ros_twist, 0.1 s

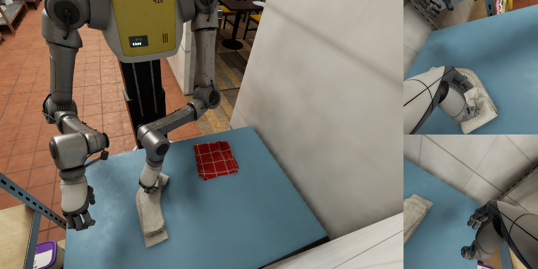R 534 -372 974, 0 0 -100, 95 -31 0, 50, tips 13 18 134, 25 84 135, 7 84 135, -11 84 132. L 456 -146 866, -20 27 -94, -56 75 34, 27, tips 15 -29 134, 25 -72 135, 6 -71 135, -11 -73 132. Base. Camera 872 -219 1642, -54 38 -75, 48 87 10

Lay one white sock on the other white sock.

right_twist: {linear: {x: -0.009, y: 0.017, z: -0.007}, angular: {x: 0.01, y: 0.01, z: -0.04}}
right_gripper: {position: 0.050}
right_thumb: {thumb_x: 0.000, thumb_y: 0.000, thumb_z: 0.000}
right_index: {index_x: 0.000, index_y: 0.000, index_z: 0.000}
right_middle: {middle_x: 0.000, middle_y: 0.000, middle_z: 0.000}
right_ring: {ring_x: 0.000, ring_y: 0.000, ring_z: 0.000}
left_twist: {linear: {x: 0.011, y: -0.011, z: 0.143}, angular: {x: -0.10, y: -0.08, z: 0.00}}
left_gripper: {position: 0.030}
left_thumb: {thumb_x: 0.000, thumb_y: 0.000, thumb_z: 0.000}
left_index: {index_x: 0.000, index_y: 0.000, index_z: 0.000}
left_middle: {middle_x: 0.000, middle_y: 0.000, middle_z: 0.000}
left_ring: {ring_x: 0.000, ring_y: 0.000, ring_z: 0.000}
cmd_vel: {linear: {x: 0.000, y: 0.000}, angular: {z: 0.00}}
